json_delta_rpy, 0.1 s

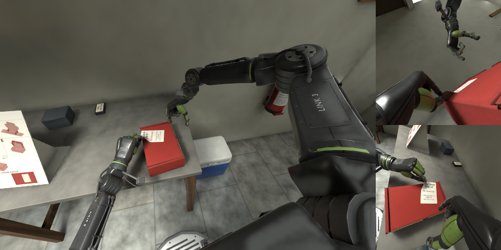R 544 -165 165, -28 -2 -96, 72 66 -22, 49, tips 15 3 124, 15 91 126, 6 43 75, -10 40 66, -21 39 59. L 571 20 100, 75 -43 -50, -39 31 -87, 0, tips 15 -40 124, 17 -52 125, 6 -45 65, -10 -41 58, -22 -41 52. Base. Camera 98 -31 624, 64 -26 -72, -38 -93 0

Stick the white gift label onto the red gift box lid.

{"right": {"grip": 0.52}}
